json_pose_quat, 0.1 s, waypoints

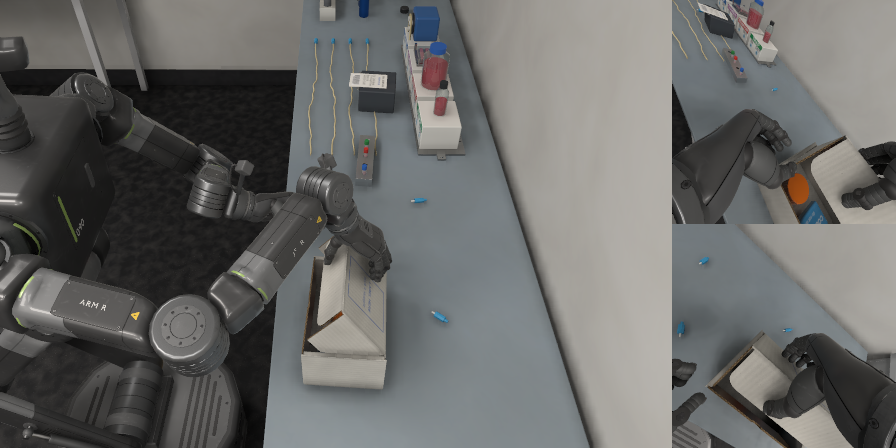R 571 -37 191, -26 2 -97, 96 11 -26, 74, tips 17 2 125, 21 91 125, 4 91 125, -12 88 122, -28 90 109. L 493 61 175, 77 -46 -45, -41 -89 21, 24, tips 15 -24 124, 21 -64 126, 4 -64 125, -12 -61 121, -28 -64 110. Base. Camera 547 -732 1018, -1 69 -72, 100 1 0
{"right": {"position": [0.571, -0.037, 0.191], "rotation": [0.104, -0.661, -0.739, 0.080], "gripper": 0.074, "thumb": [0.017, 0.002, 0.125], "index": [0.021, 0.091, 0.125], "middle": [0.004, 0.091, 0.125], "ring": [-0.012, 0.088, 0.122], "little": [-0.028, 0.090, 0.109]}, "left": {"position": [0.493, 0.061, 0.175], "rotation": [0.197, 0.841, -0.129, 0.487], "gripper": 0.024, "thumb": [0.015, -0.024, 0.124], "index": [0.021, -0.064, 0.126], "middle": [0.004, -0.064, 0.125], "ring": [-0.012, -0.061, 0.121], "little": [-0.028, -0.064, 0.110]}, "base": [0.000, 0.000, 0.000]}

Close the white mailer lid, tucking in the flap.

{"right": {"position": [0.562, -0.038, 0.175], "rotation": [0.044, -0.666, -0.744, 0.037], "gripper": 0.073, "thumb": [0.015, 0.003, 0.125], "index": [0.021, 0.092, 0.125], "middle": [0.004, 0.092, 0.125]}, "left": {"position": [0.487, 0.115, 0.180], "rotation": [0.194, 0.841, -0.125, 0.490], "gripper": 0.032, "thumb": [0.015, -0.023, 0.125], "index": [0.021, -0.070, 0.126], "middle": [0.004, -0.069, 0.125], "ring": [-0.012, -0.070, 0.121], "little": [-0.027, -0.071, 0.109]}, "base": [0.000, -0.001, 0.000]}
